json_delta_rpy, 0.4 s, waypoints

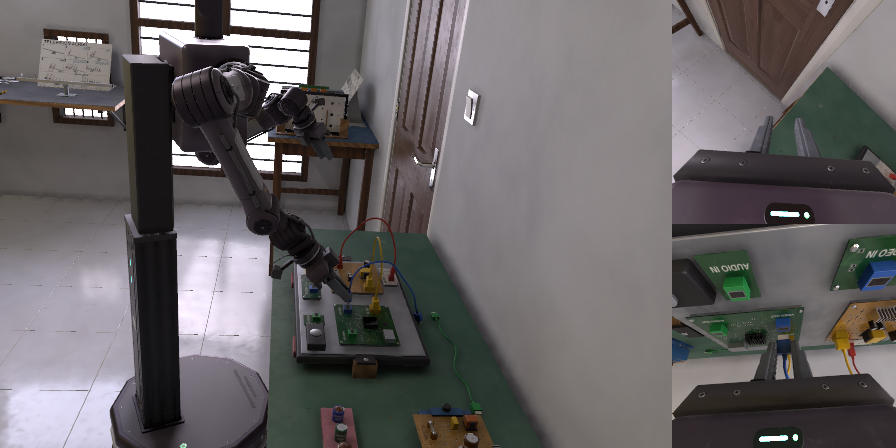R 233 -510 99, 64 -26 -72, 37 93 0, 19. L 439 45 253, 57 0 -82, 24 -96 17, 30. Base. Camera -361 -1494 768, 45 80 -40, 89 -45 9

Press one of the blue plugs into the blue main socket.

{"right": {"position": {"x": 0.1, "y": 0.5, "z": -10.5}, "rotation": {"roll": 0.0, "pitch": -0.4, "yaw": -0.5}, "grip": 0.00}, "left": {"position": {"x": 0.2, "y": 0.1, "z": -0.1}}}
